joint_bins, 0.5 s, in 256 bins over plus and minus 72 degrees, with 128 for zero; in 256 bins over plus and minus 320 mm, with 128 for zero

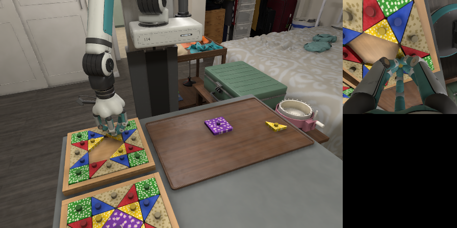R joints 29 44 106 0 30 -132, 505 -243 59, -1 0 -100, -23 97 0, 9, tips 0 -11 147, 14 -4 147, 8 12 147, -7 10 147, -11 -3 147. Torso joints 712. Base. Camera 1124 -172 537, -80 18 -58, 25 97 -4

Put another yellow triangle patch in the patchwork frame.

128 130 128 128 126 128 17 128 126 129 131 127 130 129 131 130 127 130 129 125 128 130 128 128 128 128
